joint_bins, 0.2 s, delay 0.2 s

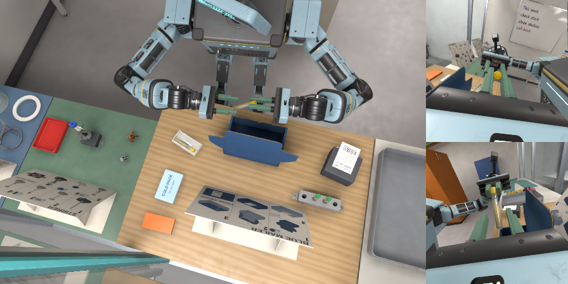R joints 100 37 -57 113 -58 33 -33, 459 28 295, 0 100 -4, 100 0 -1, 40. L joints 91 48 -37 112 -47 50 -37, 459 92 331, 0 -100 -3, -100 0 1, 15. Torso joints 394. Base. Camera 957 102 1337, -32 -12 -94, -15 99 -7

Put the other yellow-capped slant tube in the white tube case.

128 128 128 128 128 128 128 92 128 128 128 128 128 128 128 1 128 128 128 128
